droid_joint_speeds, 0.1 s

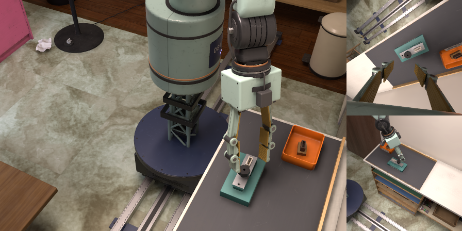R joints 53 34 133 -1 -6 165, 433 -525 157, 20 -26 -94, 60 79 -9, 80. Torso joints 160. Base. Camera 546 -1182 976, -31 62 -72, 90 44 -1

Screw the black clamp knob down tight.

[0.07, -0.04, 0.35, -0.32, -0.97, 0.30, 0.55, 0.000, 0.000, 0.000, 0.00]
